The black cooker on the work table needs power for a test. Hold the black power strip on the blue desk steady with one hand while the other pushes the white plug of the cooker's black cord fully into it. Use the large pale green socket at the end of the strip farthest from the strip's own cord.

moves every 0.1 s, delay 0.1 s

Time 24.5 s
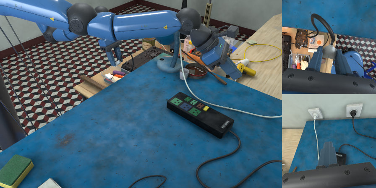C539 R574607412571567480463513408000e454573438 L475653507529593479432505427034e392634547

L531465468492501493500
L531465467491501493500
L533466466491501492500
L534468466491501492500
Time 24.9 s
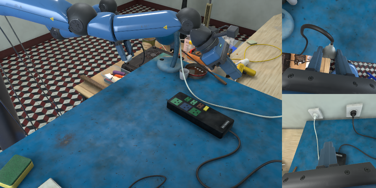C539 R574607412571567480463513408000e454573438 L490638492538587467432503427034e404626540

L534469465491501491500
L535470464491501490500
L535472464491501490500
L536473464491501490500
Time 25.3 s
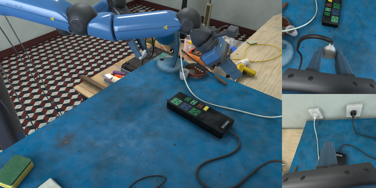C539 R574607412571567480463513408000e454573438 L506625476548576456431502428034e413616534

L536474464490500490500
L536473464490500490500
L536473464490500490500
L535471464490500490500
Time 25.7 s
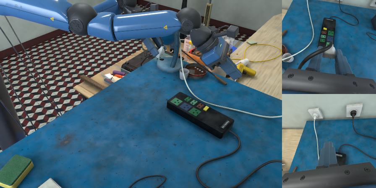C539 R574607412571567480463512408000e454573438 L522613460558561445431501428034e422604527

L532470466491499490500
L526472471492499492500
L519475478494500494500
L512480485496500496500
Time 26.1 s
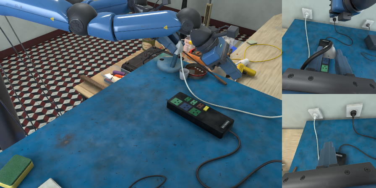C539 R574608412571567480463513408000e454573438 L535601447564547439431500427034e428589521

L507486491498500498500
L503493496
L500497499500500499500
hold
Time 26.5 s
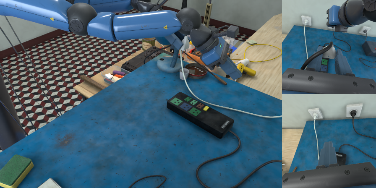C539 R574607412571567480463513408000e454573438 L537597445565544438432500427034e429584520

hold
hold
hold
R499503500 L500503500
R499508500e500507500 L500508500e500508500
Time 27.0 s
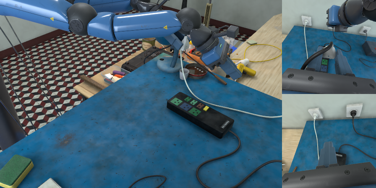C539 R574608412571567480463513408000e454573438 L537598445565544439432500427034e429584520

R500513500e501513500 L499513500e500516500
R500518500e500518500 L500518500e500520500
R500522500e500520500 L500522500e500520500
R500524500e500519500 L500523500e500520500
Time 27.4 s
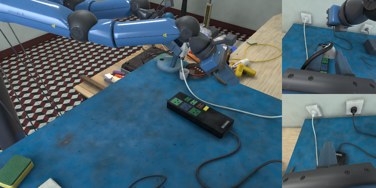C539 R574616412571567480463513408000e454581438 L536606445565544439432500427034e429592520

R500521500e500519500 L500520500e500520500
R499519500e500521500 L499519500e500521500
R499519500e500520500 L499520500e500521500
R499520500e500520500 L499520500e500520500
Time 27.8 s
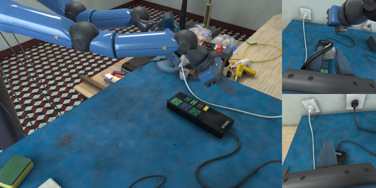C539 R574626412571567480463513408000e454590438 L536616445565544439432500427034e429602520

R499519500e500519500 L500518500e500519500
R499518500e500518500 L500517500e500518500
R500517500e500517500 L500516500e500518500
R500518500e500519500 L499518500e500519500
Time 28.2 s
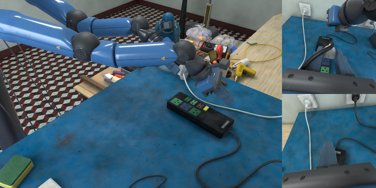C539 R574635412571567480463513408000e454598438 L537624445565544439432500427034e429610520

R499519500e500520500 L499519500e500520500
R499517500e500519500 L500518500e500519500
R500518500e500519500 L500518500e500519500
R500519500e500519500 L500519500e500520500
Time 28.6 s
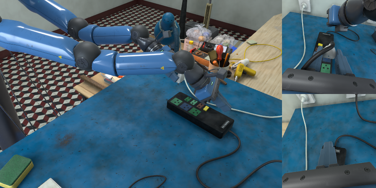C539 R574643412571567480463513408000e454607438 L536633445565544439432500427034e429619520

R499519501e500520500 L499519500e500520500
R499517501e500518500 L499517500e500518500
R500516500e500516500 L499515500e500517500
R500515500e501517500 L500515500e501517500
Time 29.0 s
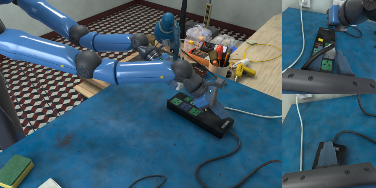C539 R574651412571567480463513408000e454615438 L536641445565544439432500427034e429627520

R499512500e500518500 L500512500e501517499
R499506500e500512500 L500507500e500511500
R500501500
hold
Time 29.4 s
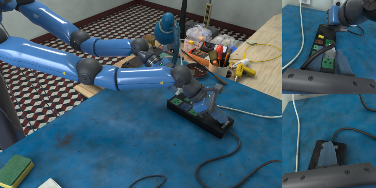C539 R574655412571567480463513408000e454620438 L537645444565544439432500427034e430632520

hold
hold
hold
R500502500
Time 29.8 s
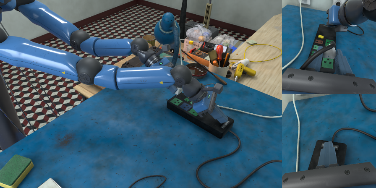C539 R574655412571567480463513408000e454620438 L537645445565544439432500427034e429631520

R499504500
R499506500
R500507500
R499509500
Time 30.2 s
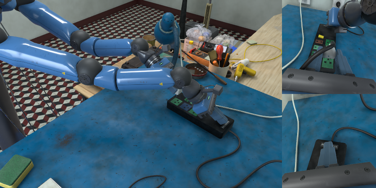C539 R574656412572567480463513408000e454620438 L536645445565544439432500427034e429631520

R499512500
hold
hold
R499513500 L501507497499501500500
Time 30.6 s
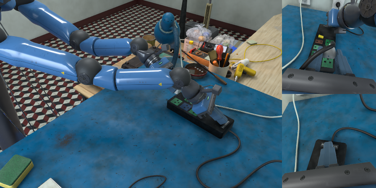C539 R574656412573566480463513408000e454621438 L536644445565544439432500427034e429632520

L499512495498501499500
R499514500 L500512496
L501510498
L502508499
